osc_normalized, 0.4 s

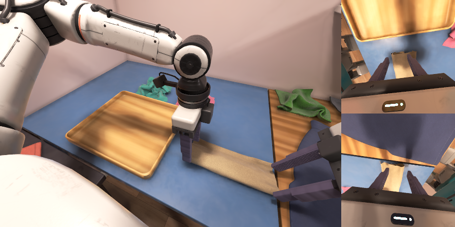R 404 -104 49, -4 34 -94, -99 -12 0, 66. L 378 121 47, 1 -9 -100, 99 13 0, 66. Base. Head 32 42. Camera 141 44 397, 63 39 -67, 53 -85 0

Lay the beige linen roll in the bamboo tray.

[-0.003, 0.015, -0.088, 0.000, 0.000, 0.000, -0.03, -0.002, -0.003, -0.100, 0.000, 0.000, 0.000, -0.04, 0.000, 0.000, 0.000, 0.000, 0.000]
